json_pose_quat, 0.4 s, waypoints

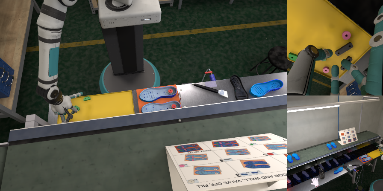R 534 -353 64, 0 0 -100, -35 -94 0, 29, tips 0 -22 146, 110 -36 131, 13 18 146, -13 18 146, -113 -36 129. Base. Camera 962 6 1035, -43 6 -90, 14 99 0
{"arm": {"position": [0.534, -0.353, 0.064], "rotation": [0.001, 0.985, -0.175, 0.002], "gripper": 0.029, "thumb": [0.000, -0.022, 0.146], "index": [0.110, -0.036, 0.131], "middle": [0.013, 0.018, 0.146], "ring": [-0.013, 0.018, 0.146], "little": [-0.113, -0.036, 0.129]}, "base": [0.000, 0.000, 0.000]}

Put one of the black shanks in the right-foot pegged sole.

{"arm": {"position": [0.548, -0.374, 0.026], "rotation": [0.000, 0.984, -0.175, -0.001], "gripper": 0.028, "index": [0.113, -0.037, 0.129], "ring": [-0.013, 0.017, 0.146], "little": [-0.113, -0.036, 0.130]}}
